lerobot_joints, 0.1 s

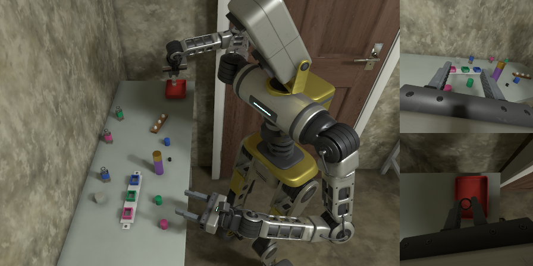R joints 99 141 -102 126 -127 93 98, 68 -607 112, -18 -43 -88, -92 39 0, 21. L joints -2 22 -22 119 -99 31 -56, 419 19 129, 55 -84 0, -84 -55 0, 60. Torso joints 469. Base. Camera 688 492 969, -41 -58 -71, -82 58 -1
{"right_j1.pos": 98.7, "right_j2.pos": 141.3, "right_j3.pos": -101.9, "right_j4.pos": 125.5, "right_j5.pos": -127.1, "right_j6.pos": 92.5, "right_j7.pos": 97.8, "right_grip.pos": 19, "left_j1.pos": -1.9, "left_j2.pos": 22.4, "left_j3.pos": -21.7, "left_j4.pos": 118.5, "left_j5.pos": -99.0, "left_j6.pos": 31.3, "left_j7.pos": -56.0, "left_grip.pos": 55, "t1.pos": 468.9, "forward.pos": 0.0, "left.pos": 0.0, "turn_left.pos": 0.0}

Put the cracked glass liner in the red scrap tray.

{"right_j1.pos": 96.9, "right_j2.pos": 140.4, "right_j3.pos": -106.5, "right_j4.pos": 124.5, "right_j5.pos": -129.0, "right_j6.pos": 87.8, "right_j7.pos": 100.9, "right_grip.pos": 16, "left_j1.pos": -1.9, "left_j2.pos": 22.4, "left_j3.pos": -21.6, "left_j4.pos": 118.6, "left_j5.pos": -99.1, "left_j6.pos": 31.3, "left_j7.pos": -55.8, "left_grip.pos": 55, "t1.pos": 468.4, "forward.pos": -0.1, "left.pos": 0.0, "turn_left.pos": 0.0}
